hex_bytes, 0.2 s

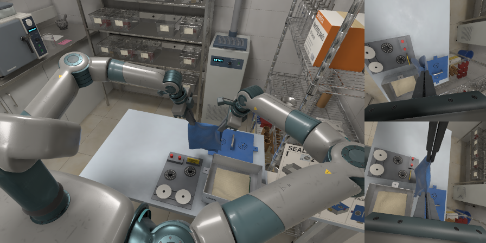R 188 647 666, -21 92 35, 27 -28 92, 5. L 59 646 703, 35 92 17, 27 -27 92, 3. Base. Camera 912, 1 68 74, 100 -2 0

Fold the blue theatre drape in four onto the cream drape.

6928867EC78B8017E9F7B6C58898BB78C7F7833F94800800800
